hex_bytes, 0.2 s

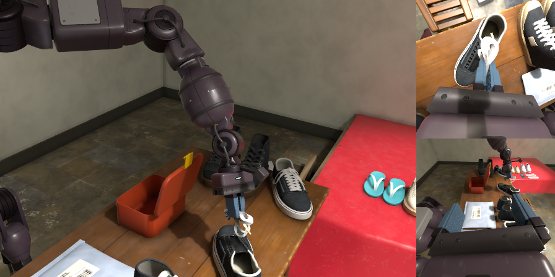R -370 410 506, 53 15 84, 84 -22 -49, 94. L 101 623 843, 16 87 -47, -86 -11 -50, 5. Camera 1262, 2 44 90, 100 -5 0

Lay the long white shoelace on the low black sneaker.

7FE8007F37FE8008000007FE81F8928207AA7ADFFF
